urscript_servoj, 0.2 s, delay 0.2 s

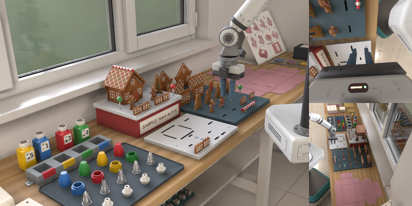R joints -71 12 131 1 37 114, 178 353 136, -1 0 -100, -69 -72 0, 24. Torso joints 459. Base. Camera -1150 702 639, 93 -5 -36, -7 -100 -4
servoj([-1.2433, 0.2092, 2.2892, 0.0112, 0.6435, 1.9970])
rq_move(200)
set_torso([0.459])
set_base([0.000, 0.000, 0.0000])

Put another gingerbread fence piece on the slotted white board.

servoj([-0.9690, 0.2359, 2.3354, -0.0019, 0.5709, 1.7334])
set_base([0.000, 0.000, -0.0001])
